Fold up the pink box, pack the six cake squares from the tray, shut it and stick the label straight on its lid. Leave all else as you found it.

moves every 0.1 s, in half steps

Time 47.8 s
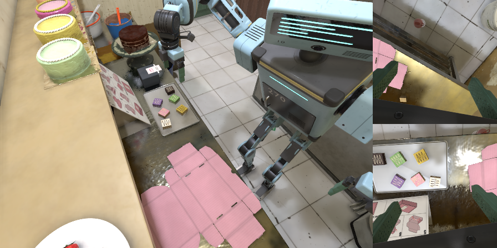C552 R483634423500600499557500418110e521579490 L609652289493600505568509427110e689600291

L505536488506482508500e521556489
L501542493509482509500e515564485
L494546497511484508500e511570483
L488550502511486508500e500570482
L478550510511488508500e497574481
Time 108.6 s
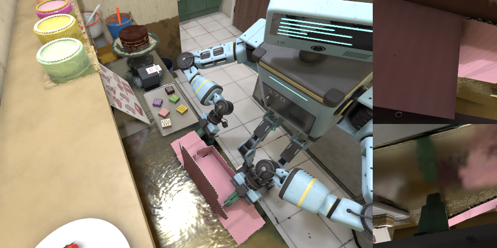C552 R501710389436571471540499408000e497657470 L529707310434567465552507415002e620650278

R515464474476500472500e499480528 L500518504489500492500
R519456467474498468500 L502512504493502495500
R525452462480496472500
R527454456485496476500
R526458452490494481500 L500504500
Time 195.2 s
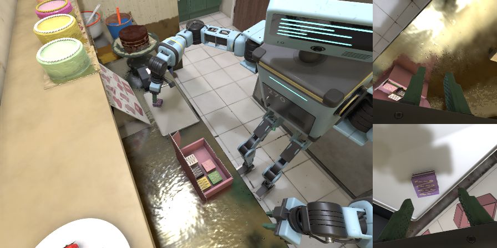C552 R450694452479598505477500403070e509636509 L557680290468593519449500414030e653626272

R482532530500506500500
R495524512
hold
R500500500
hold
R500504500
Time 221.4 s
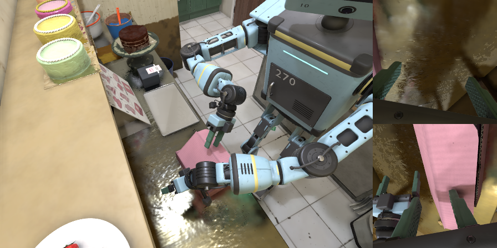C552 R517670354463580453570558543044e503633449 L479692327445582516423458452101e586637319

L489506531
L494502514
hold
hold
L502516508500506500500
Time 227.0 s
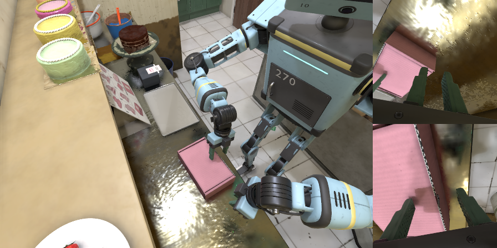C552 R526698359492596472585521548066e507644448 L532674305470593522441500419023e626627283

R485422531500500500495 L501498502
R470444568498502505500
R454476601499504512493
R446496620498504513500e491478627
R446500624498504513497e503474637 L496500502500502500497
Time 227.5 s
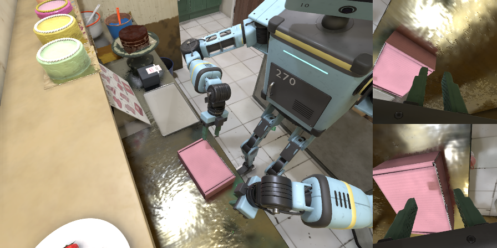C552 R517686379485594471585528546058e503636469 L532673306470593522441500419023e626627283

R447500626498504513500e517474638 L482500514497508499500
R446500624498504513496e530470638 L464500530496514497494e451490519
R444502625498504513500e543466636 L448504546494522494500
R444500625498504513497e555456634 L435500553493526495495
R444502625499504514500 L431502557492530493500
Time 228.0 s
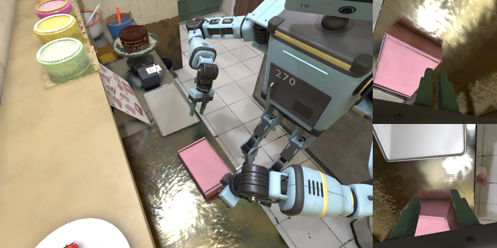C552 R502686412472591469582539542048e512627506 L522673314476594523430499429009e612625289

R444500625499504514496 L433500556492530493500
R444500625499504512500 L434500555493528495500
R444498625498504513497 L439500551493526495492
R446498624498504513500 L452502542495520496500
R445500627498504513497 L466502530496514497500
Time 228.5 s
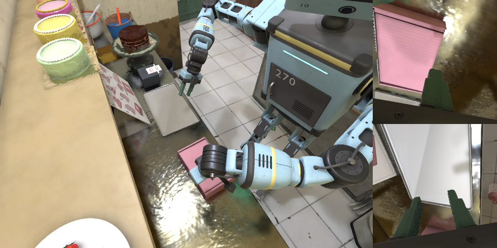C552 R487686446460586469578550538041e534613532 L505673329487597522414500448000e590623308

R444498625499504514500 L482500514497508499500
R446498624499504514496e568460534
R446498624498504513500e559468525
R446498624496504514497
R448500616498504513500
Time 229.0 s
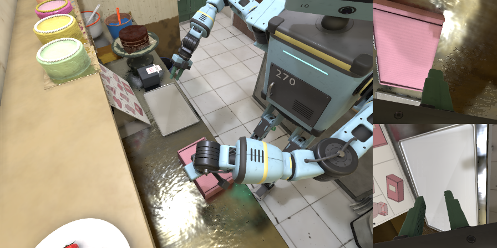C552 R473685479449580468572560535031e551602540 L503673330488597521412500452000e587622311

R453500607499504512500
R456498596499504512497e507484501
R459496590499504512500e516512509
R463498583498504510500e524534515
R466500581499502507497
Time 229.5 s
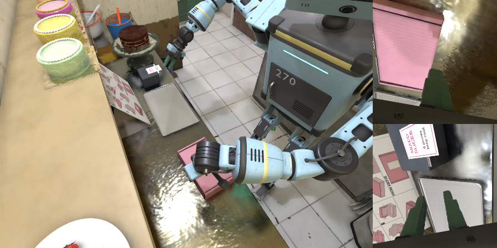C552 R461685505440574469567567531028e555601542 L503673330488597521413500451000e587622312

R464500581500502509500
R466498572500502509500
R477502555499500507500
R487500534
R494500514
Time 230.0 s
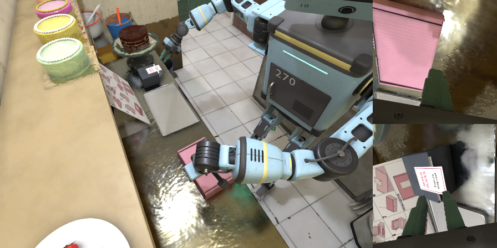C552 R454684522435570469563572530025e559613544 L503673330488597521413500452000e587622311

hold
hold
hold
R499510503494500510500
R498518505491500521500
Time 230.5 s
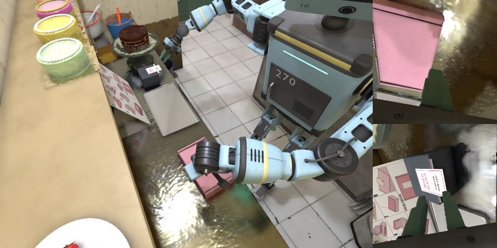C552 R454686522432566467559575528025e560615544 L503673330488597521413500452000e587622311

R498522505489500526500e536574504
R499522503486498525500e539586497
R500522500486498525500e541604487 Le498500501
R500522500487498527500e538612478
R497520499487498527500e533616464
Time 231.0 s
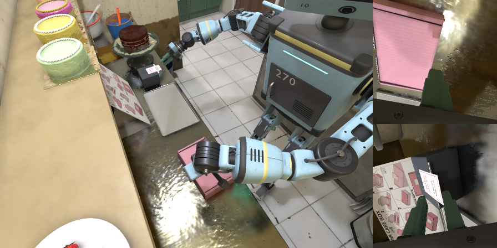C552 R454691524419543460539590519025e570639542 L503673330488597521413500452000e587622312

R496520500486498528500e528626446
R490518494489498522500e508608443
R478516489495498512500e487570455
R469506485498500505500
R471506488500500500475
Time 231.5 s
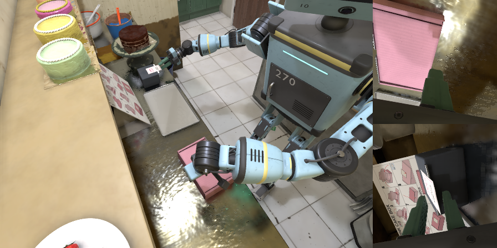C552 R450695522415529457526596513025e570662530 L503673330488597521413500451000e587622311

R480502492500500500500
hold
R500500500
hold
hold
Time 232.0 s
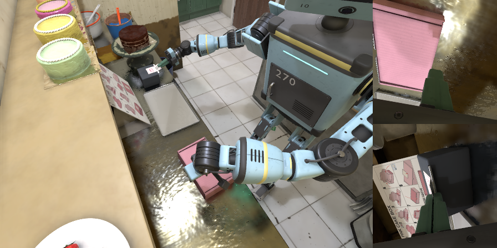C552 R447695521415528456525596513000e568662530 L503673330488597521413500451000e587622311

hold
R510498506
R521486509
R530472514
R525458509
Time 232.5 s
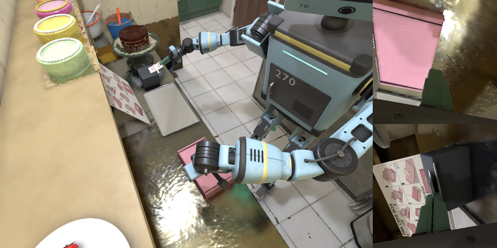C552 R451691523415529457526596513000e572660532 L503673330488597521413500452000e587622311

R522452499501500497500
R521448484502500495500
R521458455507500487500e517426541
R521472430512500480500e501402545
R520482426512498480500e483400536
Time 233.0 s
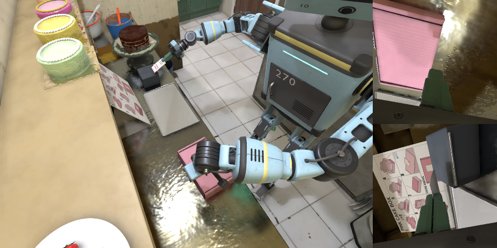C552 R457680512419541459536591520000e577643542 L503673330488597521413500452000e587622311

R515486440507498483500e473406526
R511488449506498486500e468414517
R512490450506498486500e466426509
R514490450506500486500e468438504
R516486432507498483500e475468500
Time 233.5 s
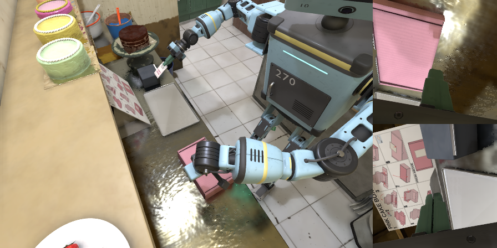C552 R460678499425553461547585525000e569621546 L503673330488597521413500451000e587622311

R520482410510498476500e469502494
R525484398514500475500e461512491
R529482385509500484500e450512486
R534488373504500491500e438508481
R536496368501498497500e426504476
